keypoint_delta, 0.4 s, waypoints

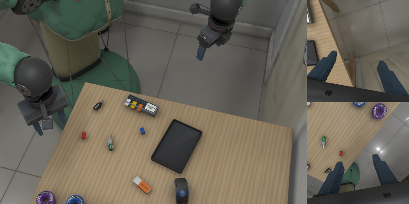R -261 923 559, 0 100 0, -83 0 -56, 55. L 192 956 865, -9 99 10, 71 0 70, 78. Camera 1168, 1 82 57, 100 -1 0

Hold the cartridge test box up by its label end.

R612580565492500480510501518 L416578428423484531468484532
